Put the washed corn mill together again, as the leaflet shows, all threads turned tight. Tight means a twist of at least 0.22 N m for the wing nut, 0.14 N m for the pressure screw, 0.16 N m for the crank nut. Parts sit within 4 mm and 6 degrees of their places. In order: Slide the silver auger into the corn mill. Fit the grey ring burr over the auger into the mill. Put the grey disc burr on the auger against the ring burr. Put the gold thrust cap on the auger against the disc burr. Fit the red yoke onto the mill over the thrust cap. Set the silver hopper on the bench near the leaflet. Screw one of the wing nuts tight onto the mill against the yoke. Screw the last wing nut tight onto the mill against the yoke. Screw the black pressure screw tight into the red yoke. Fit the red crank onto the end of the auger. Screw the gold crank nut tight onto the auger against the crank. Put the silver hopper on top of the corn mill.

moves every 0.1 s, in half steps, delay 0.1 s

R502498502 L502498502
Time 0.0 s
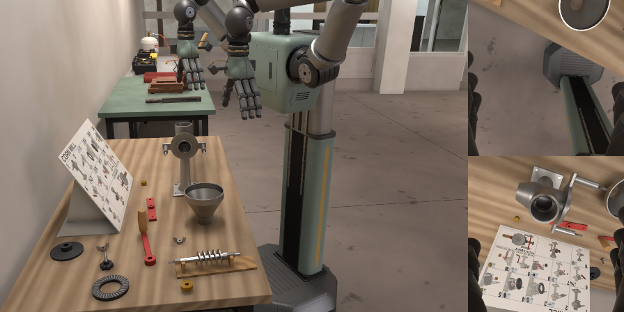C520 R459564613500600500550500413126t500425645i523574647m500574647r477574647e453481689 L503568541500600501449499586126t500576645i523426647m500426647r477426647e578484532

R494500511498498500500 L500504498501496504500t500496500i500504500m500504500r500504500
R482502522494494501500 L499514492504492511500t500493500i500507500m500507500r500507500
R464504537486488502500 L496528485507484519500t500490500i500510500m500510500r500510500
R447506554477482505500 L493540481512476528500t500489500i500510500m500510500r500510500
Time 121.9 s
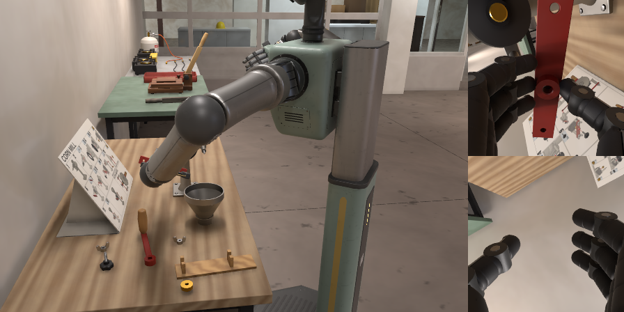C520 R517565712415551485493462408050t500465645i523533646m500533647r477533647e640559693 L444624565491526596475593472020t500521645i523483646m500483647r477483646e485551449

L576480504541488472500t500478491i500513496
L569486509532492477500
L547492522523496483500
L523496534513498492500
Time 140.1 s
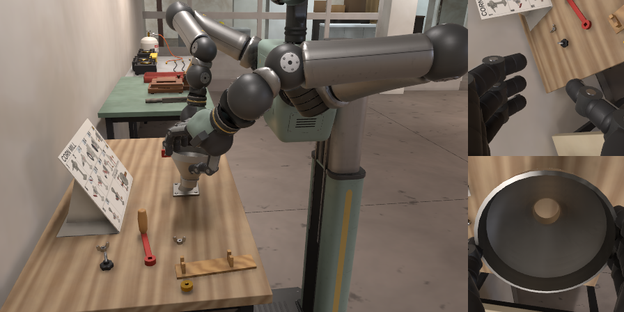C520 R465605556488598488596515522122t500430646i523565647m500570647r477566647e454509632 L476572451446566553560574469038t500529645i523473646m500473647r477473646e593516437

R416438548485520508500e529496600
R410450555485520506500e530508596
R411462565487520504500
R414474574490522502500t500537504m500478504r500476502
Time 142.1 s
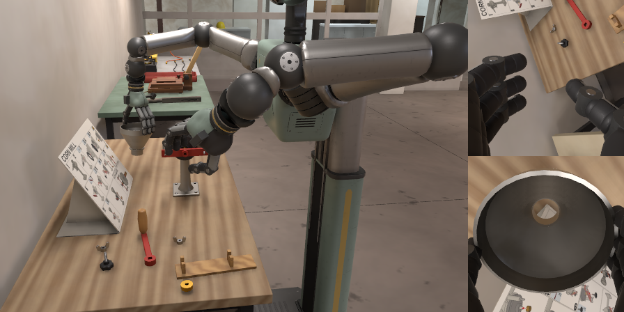C520 R403617649497600497580501441122t500429646i523564647m500569647r477565647e470529681 L476572451446566552560573469038t500529645i523473646m500473647r477473646e593516437

R497576548505506497500
R500568526
R500552510
R502534500
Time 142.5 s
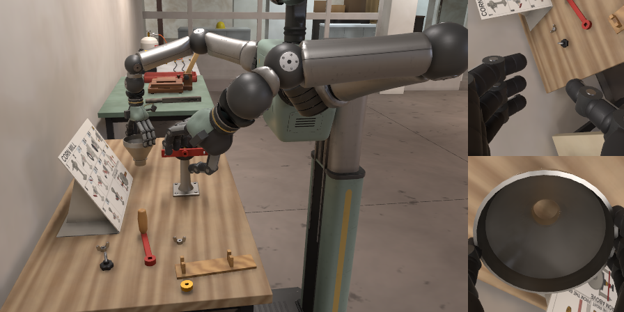C520 R401635660500600501577500436122t500429645i523564647m500569647r477565647e467536680 L476572451446566552560573469038t500529645i523473646m500473647r477473646e593516437

R503516496
R502506498
R502502500
R502502500
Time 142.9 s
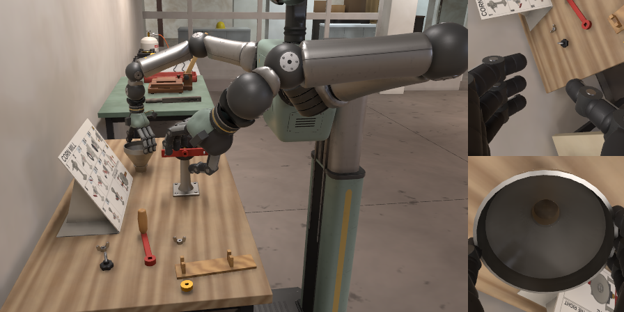C520 R401640661500600501577501436122t500429645i523564647m500569647r477565647e466539679 L476572451446566553560573469038t500529645i523473646m500473647r477473646e593516437

R502500500
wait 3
R502502500t500528505i500484503m500484504r500482503
Rt500509503i500495502m500495502r500494502
Rt500499500i500501500m500501500r500501500
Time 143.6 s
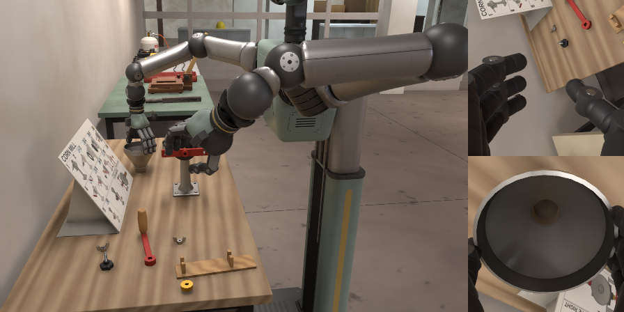C520 R401641660500600501577501437123t500429645i523564647m500569647r477565647e466539679 L476572451446566553560573469038t500529645i523473646m500473647r477473646e593516437

hold
Ri500501500r500501500
Rt500501501m500501500
Rt500499501i500503500m500503500r500503500
Rt500495498i500508499m500507497r500508499
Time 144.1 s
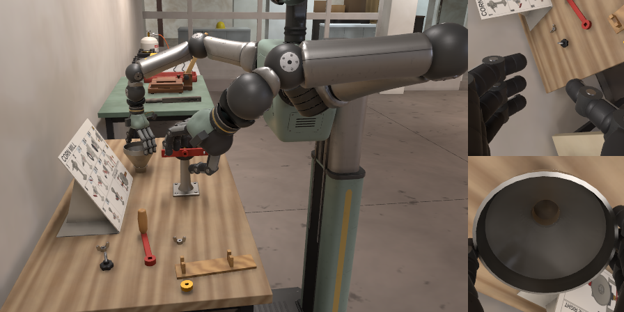C520 R401641660500600501577501437126t500425645i523567647m500572647r477568647e466539679 L476572451446566553560573469038t500529645i523473646m500473647r477473646e593516437

Rt500491495i500512496m500510495r500514496
Rt500489493i500514494m500512493r500513494
Rt500492495m500508495r500509495
hold
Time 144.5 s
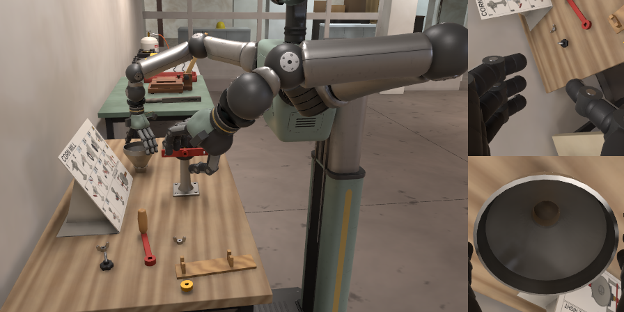C520 R401641660500600501577501436126t500417640i523579643m500582642r477581643e466539679 L476572451446566553560573469038t500529645i523473646m500473647r477473646e593516437

Rm500500499
hold
Rm500500501
hold
hold
Rm500499500
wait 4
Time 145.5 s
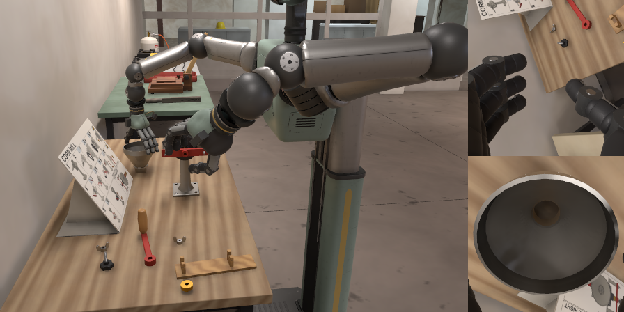C520 R401641660500600501577501437126t500414638i523583641m500583641r477584641e466539679 L476572451446566553560573469038t500529645i523473646m500473647r477473646e593516437

R502498498
hold
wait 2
R502484502
R502468502
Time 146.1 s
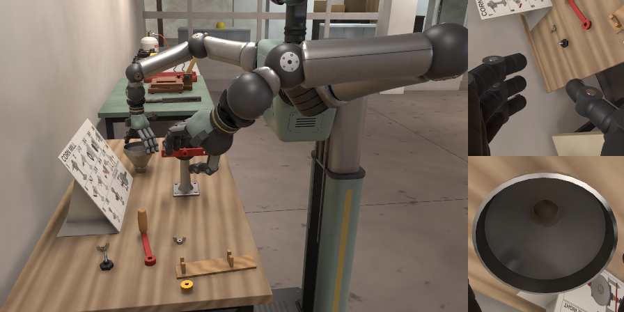C520 R401641660500600501577501437126t500414638i523583641m500584641r477584641e466539679 L476572451446566553560573469038t500529645i523473646m500473647r477473646e593516437

R502456500
R504450501
R504446501495502503500
R506440501491508507500
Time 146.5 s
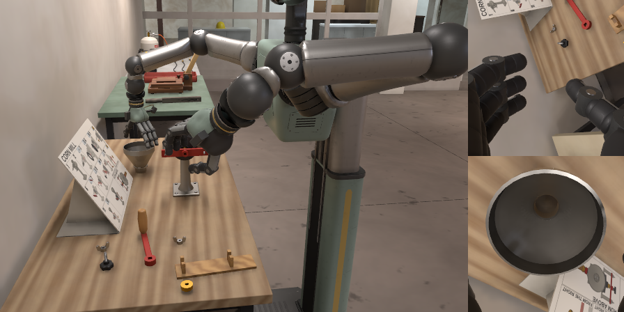C520 R401633660500600501577501436126t500414638i523583641m500584641r477584641e468536680 L476572451446566553560573469038t500529645i523473646m500473647r477473646e593516437

R516428502484516512500e551482546
R526416502475522516500e577488565
R538408500464528521500
R547406495458532522500
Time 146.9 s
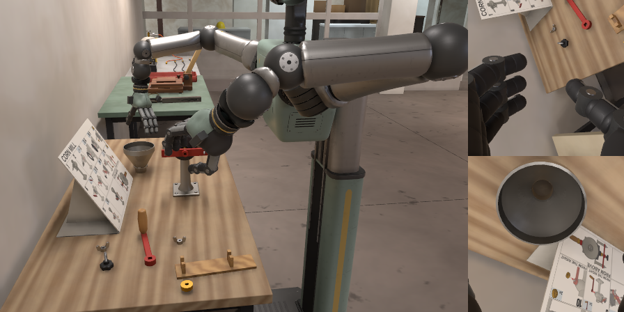C520 R404618660490599490570499428126t500414638i523583641m500584641r477584641e480532690 L476572451447566553560573469038t500529645i523473646m500473647r477473646e593516437

R550408494456534522500
R548412489454534521500
R547414485450532521500
R549414483451528519500
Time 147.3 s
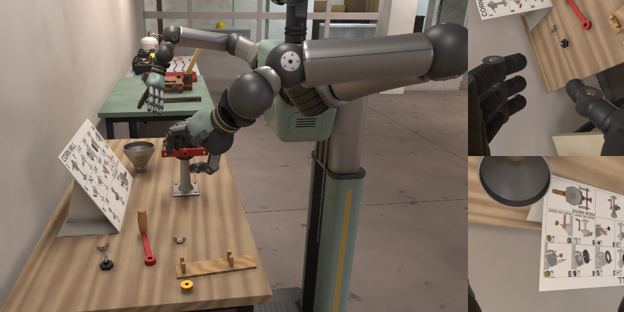C520 R413598658468588465551485415126t500414638i523583641m500584641r477584641e506542705 L476572452446566553560574469038t500529645i523473646m500473647r477473646e593516437

R551412482451526517500
R549410481451522517500e588572504
R545418485457516514500e572570495
R536432487468510509500e546550493
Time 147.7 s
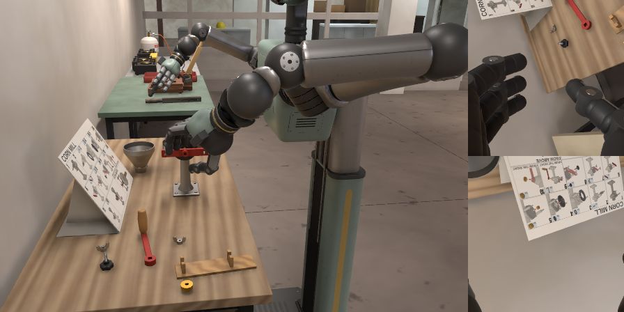C520 R423578653447565445537460416126t500414638i523583641m500584641r477584641e529557709 L476572451446566553560573469038t500529645i523473646m500473647r477473646e593516437

R524452490481506507500e527530494
R515468494489504504500e515518496
R509482497494502501500
hold
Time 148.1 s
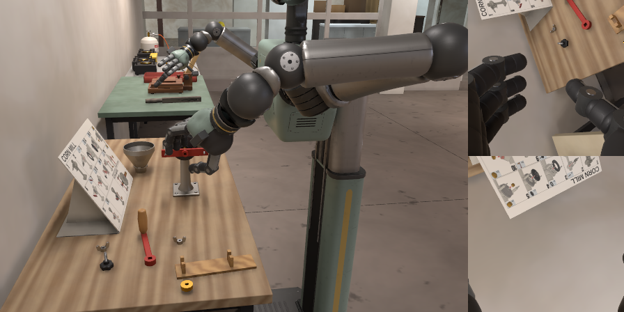C520 R429566651440552439535448422126t500414638i523583641m500584641r477584641e536565707 L476572451446566553560573469038t500529645i523473646m500473647r477473646e592516437

hold
hold
Lt500502501i500496502m500498501r500496502
Lt500514504i500480503m500486503r500480503
Lt500526504i500453500m500470503r500453500
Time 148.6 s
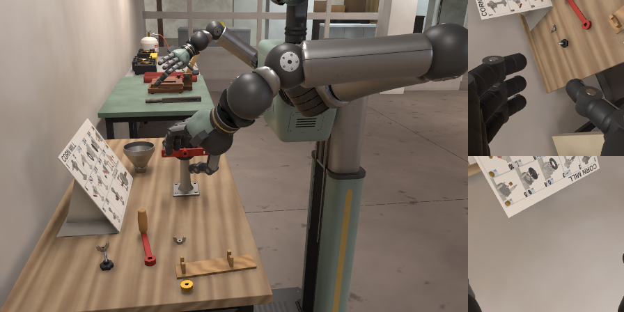C520 R429566651440551439534447422126t500414638i523583641m500584641r477584641e536565707 L476572451446566553560573469039t500529645i523473647m500473647r477473646e592516437

Lt500538501i500441489m500460500r500441489
Lt500535498i500449484m500465497r500449484
Lt500524496
Lt500514496i500485490r500485490
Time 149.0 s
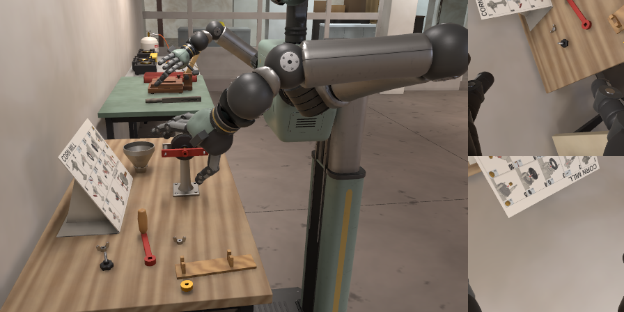C520 R429566651440551439534447422126t500414638i523583641m500584641r477584641e536565707 L476572451446566553560573469108t500561649i523417642m500435649r477416642e592516437

Lt500507497i500490492r500490492
hold
L497504504502500500500t500499499m500503500
L488514510506498499500t500494500m500507500
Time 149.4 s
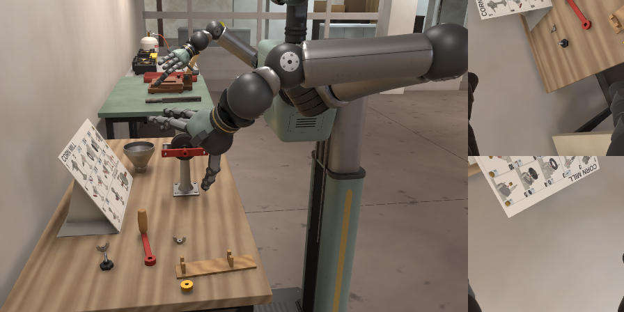C520 R429566651440551439534447422126t500414638i523583641m500584641r477584641e536565707 L476572451446566553560573469126t500574645i523399631m500426647r477399630e592516437

L479524519510494498500t500491500m500510500
L470534526515492496500t500489500m500510500
L463540531519492495500t500491499m500510499
L460544534521492493500t500492499m500510499
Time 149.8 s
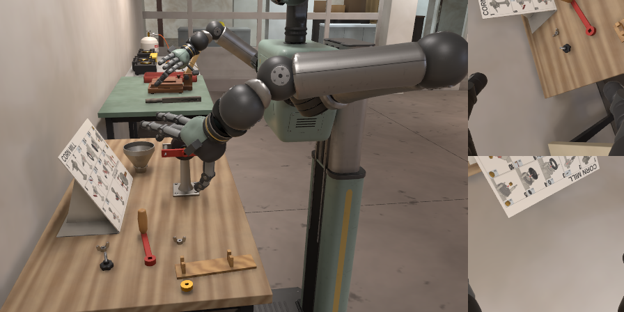C520 R429566651440551439534447422126t500414638i523583641m500584641r477584641e536565707 L471577455446563555563574477112t500566646i523398629m500436647r477398629e589520433

L460544534521492493500t500494499m500510499
L460544534520492491500t500494500m500510500
L462542535518492491500t500494500m500511500
L462544537518492491500t500492500m500512500
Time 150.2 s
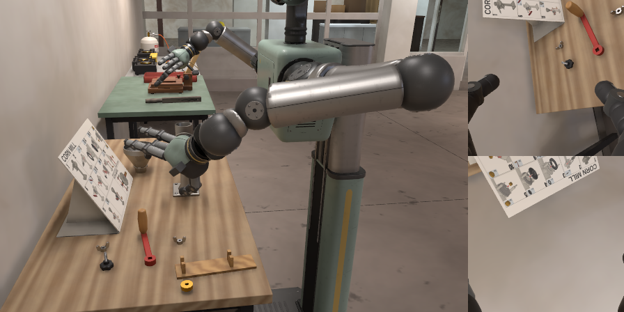C520 R429566651440551439534447422126t500414638i523583641m500584641r477584641e536565707 L462587463446557562568572492091t500557645i523398629m500448646r477398629e579528426

L460542536516494490500t500492500m500512500
L458544536514496488500t500491500m500512500
L458542534510498489500t500491500m500512500
L458542536506498489500t500491500m500512500
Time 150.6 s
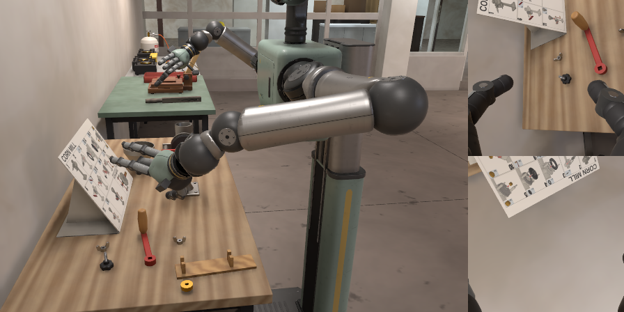C520 R429566651440551439534447422126t500414638i523583641m500584641r477584641e536565707 L453596471448554566575567504070t500550645i523398629m500462646r477398629e567537421

L458540536504498486500t500491500m500505500
L456538536502500486500t500491500m500505500
L456538536496502487500t500490500
L454538535492504487500t500489500
